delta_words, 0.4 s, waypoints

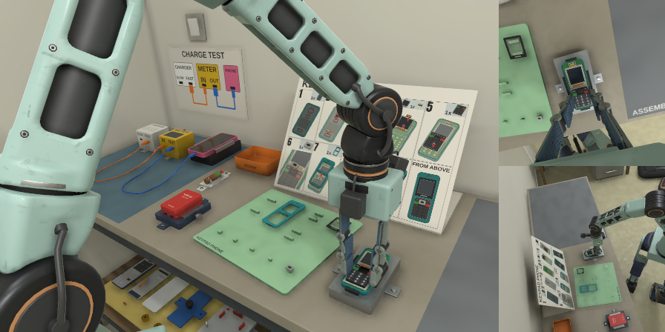R 149 442 493, 0 100 0, 78 0 -63, 37. Camera 493, -4 43 90, 100 9 0

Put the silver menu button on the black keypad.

R left 27 up 23 away 11 cw 2 close 13
